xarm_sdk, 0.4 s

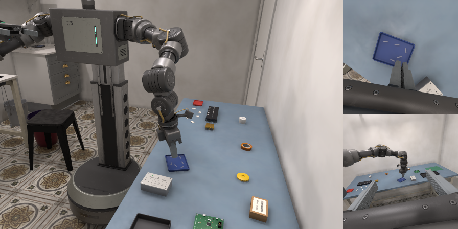R 436 -72 439, 16 98 -7, 98 -15 11, 110. L 533 589 63, -10 17 -98, 87 50 0, 3. Camera 1260 738 549, -89 -20 -40, -24 97 4
right.set_servo_cartesian([435.6, -71.8, 438.8, 123.5, -82.7, 137.6])
right.set_gripper_position(850)
left.set_servo_cartesian([533.4, 588.8, 63.4, -179.8, -11.1, 119.7])
left.set_gripper_position(26)

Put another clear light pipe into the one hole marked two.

right.set_servo_cartesian([435.3, -71.7, 438.9, 123.4, -82.7, 137.7])
left.set_servo_cartesian([565.0, 582.6, 64.3, -180.3, -19.2, 88.0])
left.set_gripper_position(44)
